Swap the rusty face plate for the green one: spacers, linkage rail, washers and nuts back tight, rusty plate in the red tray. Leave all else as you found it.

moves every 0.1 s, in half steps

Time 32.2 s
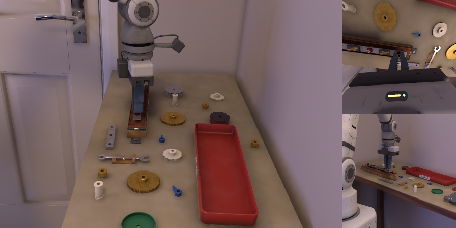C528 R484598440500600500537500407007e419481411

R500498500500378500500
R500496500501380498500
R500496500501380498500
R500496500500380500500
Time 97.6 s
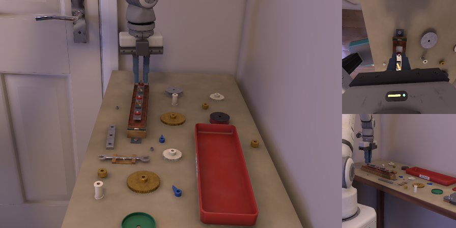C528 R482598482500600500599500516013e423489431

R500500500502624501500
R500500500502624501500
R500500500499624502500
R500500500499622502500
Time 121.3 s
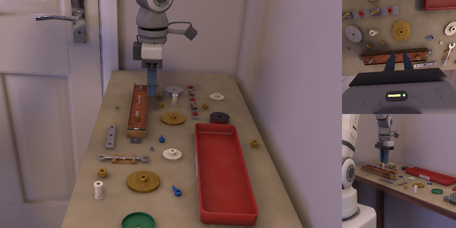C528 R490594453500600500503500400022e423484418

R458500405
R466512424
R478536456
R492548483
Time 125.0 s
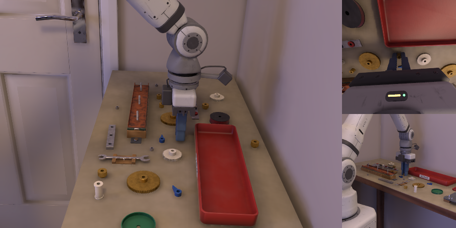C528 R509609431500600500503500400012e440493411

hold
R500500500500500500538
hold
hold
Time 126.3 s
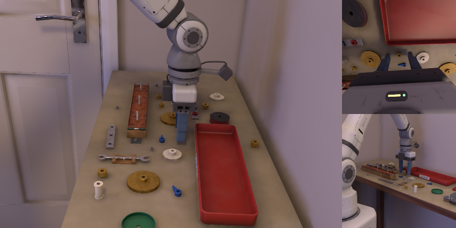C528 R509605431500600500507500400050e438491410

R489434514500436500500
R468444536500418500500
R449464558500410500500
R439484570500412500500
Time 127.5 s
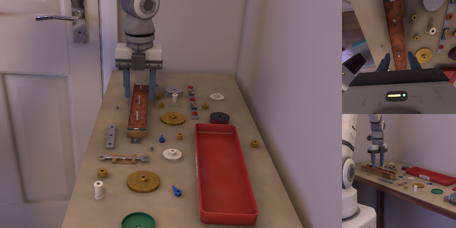C528 R483600461500600500600500502050e422485421

R498526499
hold
hold
hold
R500500500
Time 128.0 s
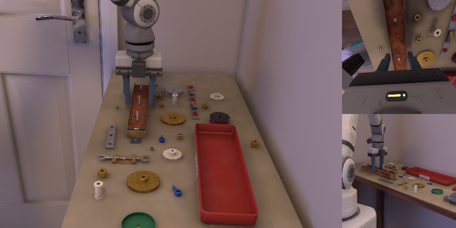C528 R483604461500600500600500503050e424486422

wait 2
R500500500500500500460
R500500500500500500460
R500500500500500500460
hold
R500500500500500500460
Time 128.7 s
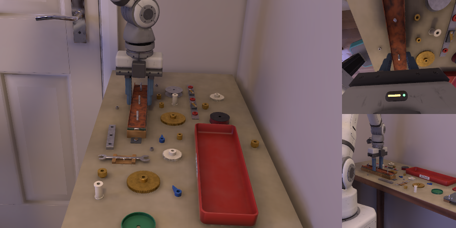C528 R483604461500600500600500503040e424486422

hold
R500492500
R500480500
R500466500
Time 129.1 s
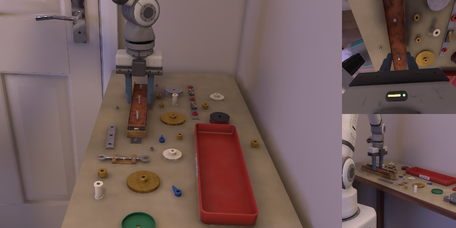C528 R483602461500600500600500503039e423485422

R500456500
R509454489
R521458471500502500500
R539468446
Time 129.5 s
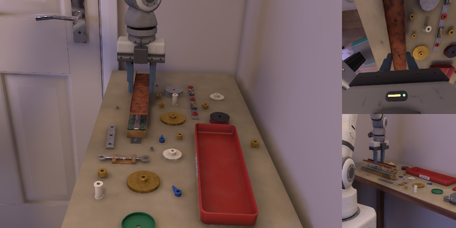C528 R485594458500600501600500503039e420483418

R554484426
R565496413498502499500
R568500408
R568500408
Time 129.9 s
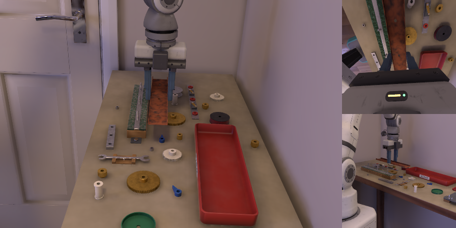C528 R497592441500600500600500502039e425484412

R568500408500502500500
R568500408
R567498410
R567498410498502499500
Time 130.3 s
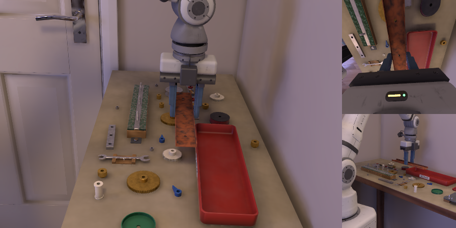C528 R512592422499600501600501501039e433487405

R567498410
R565508413
R559524419500502500500
R543548440
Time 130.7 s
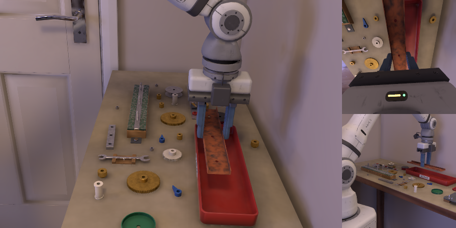C528 R525594404499600500600501499039e443494398

R521568471
R505570496
R499554502
R500532500
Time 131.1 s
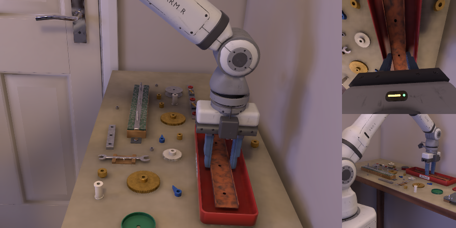C528 R528607401499600500600501499039e450500397

hold
hold
hold
R499500502500502500510
hold
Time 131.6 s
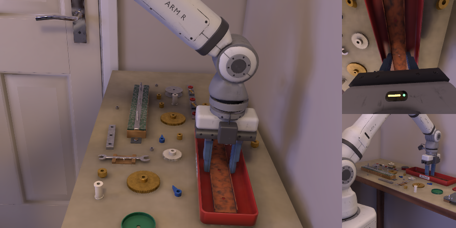C528 R528609401499600500600501498039e451500397

hold
hold
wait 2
R498492499
R498478499
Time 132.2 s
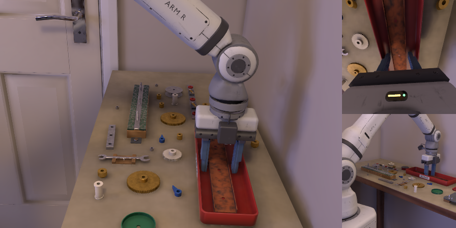C528 R528608401499600500600501498049e450500397

R500456500
R500436500
R499420490500498500500
R497412472
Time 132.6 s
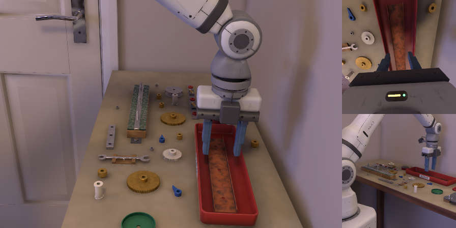C528 R528596400500600500600500499049e446496396

R495428445
R493462415500498500500
R490490396
R488500388
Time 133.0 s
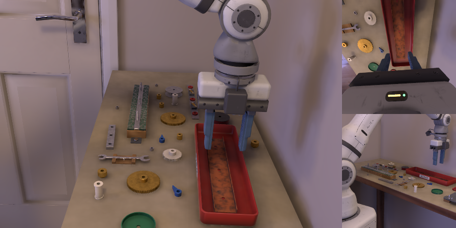C528 R526587384500600500600500500049e441493389

R487500390
R489500391
R489500391498498499500
R490500389
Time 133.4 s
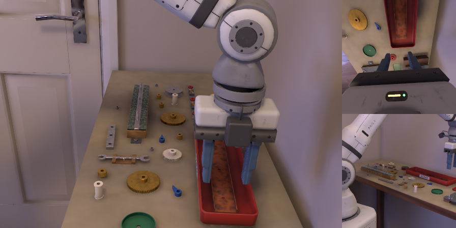C528 R524587361500600500600500500049e441493380

R488500388
R489500391
R489500391500498500500
R489500391
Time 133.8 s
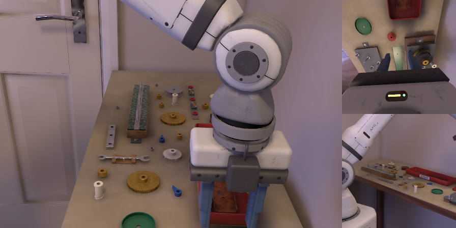C528 R522587338500600501600500501049e441496369

R487502390
R487502390
R488516403497498501500
R492540424
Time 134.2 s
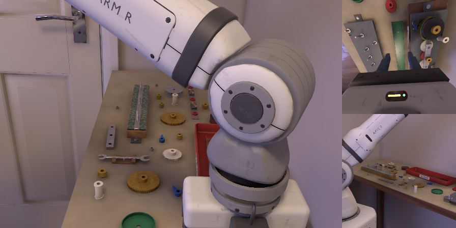C528 R519588316500600500600500502049e442502358

R497550453
R500546478
R500530496
hold
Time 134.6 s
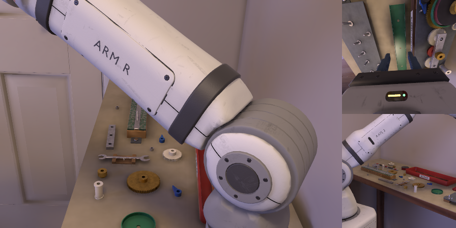C528 R519597309500600500600500503049e445506354

hold
hold
R500500500
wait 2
R502512501
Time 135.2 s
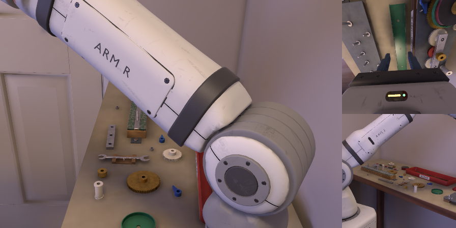C528 R519597310500600500600500502049e445506354

R503524502
R503532502
R502534501
R500534500
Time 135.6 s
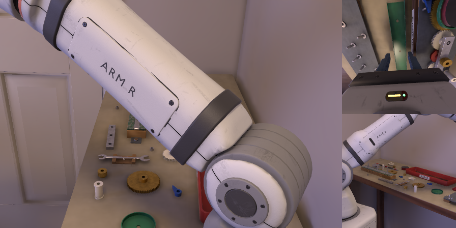C528 R519602310500600500600500502049e447509353

R500532500
R500526500
R500520500501500498500
R499512502
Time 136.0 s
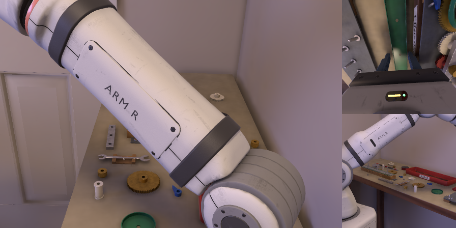C528 R520609310500600500600500503049e448511352

hold
hold
hold
R500498500500500500460
R500498500500500500460
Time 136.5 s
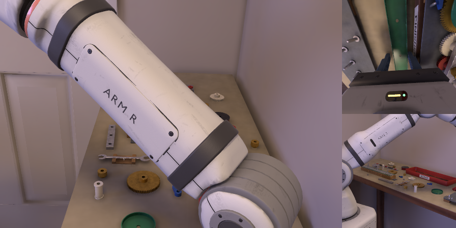C528 R519610310500600500600500503049e448511352

R500500500500500500460
R500500500500500500460
R498500499500500500490
R498500499500500500490
R500498500500500500490
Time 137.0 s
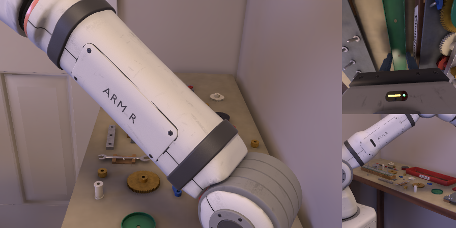C528 R519610310500600500600500503039e448511352

R500486500
R500470500
R500450500
R500434500
